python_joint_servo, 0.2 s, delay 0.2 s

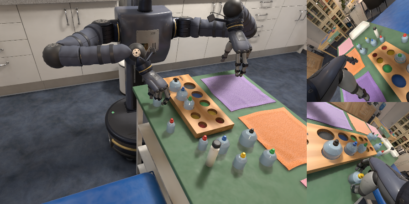R joints 93 43 -86 122 71 -65 42, 471 -54 32, 0 -1 -100, 74 67 0, 46, tips 15 16 124, 24 77 125, 6 77 125, -10 40 66, -21 39 59. L joints 100 54 -66 110 76 -97 52, 523 233 189, 0 0 -100, -100 0 0, 96, tips 15 12 123, 23 -106 124, 6 -106 125, -10 -40 66, -21 -39 60. Torso joints 451. Base. Camera 1148 -320 600, -73 27 -63, 30 95 5
right.servo_j([1.615, 0.743, -1.497, 2.122, 1.238, -1.142, 0.726])
right.gripper.move(0.046)
right.move_thumb(0.015, 0.016, 0.124)
right.move_index(0.024, 0.077, 0.125)
right.move_middle(0.006, 0.077, 0.125)
right.move_ring(-0.010, 0.040, 0.066)
right.move_little(-0.021, 0.039, 0.059)
left.servo_j([1.747, 0.938, -1.154, 1.924, 1.325, -1.690, 0.915])
left.gripper.move(0.096)
left.move_thumb(0.015, 0.012, 0.123)
left.move_index(0.023, -0.106, 0.124)
left.move_middle(0.006, -0.106, 0.125)
left.move_ring(-0.010, -0.040, 0.066)
left.move_little(-0.021, -0.039, 0.060)
torso.move(0.451)
base.move(0.000, 0.000, 0.000)

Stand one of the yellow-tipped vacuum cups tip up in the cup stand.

right.gripper.move(0.033)
right.move_thumb(0.015, 0.022, 0.124)
right.move_index(0.024, 0.069, 0.125)
right.move_middle(0.006, 0.069, 0.125)
left.move_little(-0.021, -0.039, 0.059)
